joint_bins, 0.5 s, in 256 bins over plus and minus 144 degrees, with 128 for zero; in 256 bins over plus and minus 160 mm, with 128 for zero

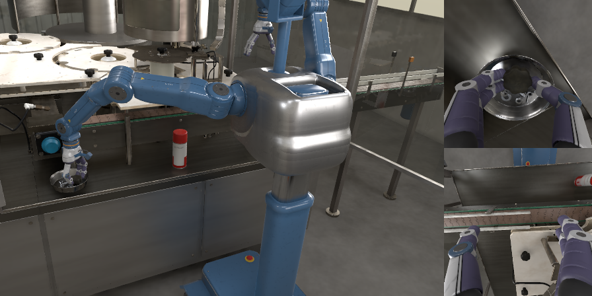R joints 161 0 80 0 -81 -90, 547 -225 492, 0 0 -100, 0 100 0, 126, tips 0 -75 146, 12 74 147, -12 74 147. L joints 116 63 61 -31 -45 -81, 424 673 51, 0 0 -100, -72 69 0, 38, tips 0 28 145, 12 -27 146, -12 -27 146. Torso joints 745. Camera -998 793 905, 78 -43 -46, -45 -89 7

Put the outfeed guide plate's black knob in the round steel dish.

128 128 128 128 128 128 255 128 128 128 128 128 128 128 128 128 127 127 128 129 129 128 48 128 136 136 128 123 131 128 122 132 128
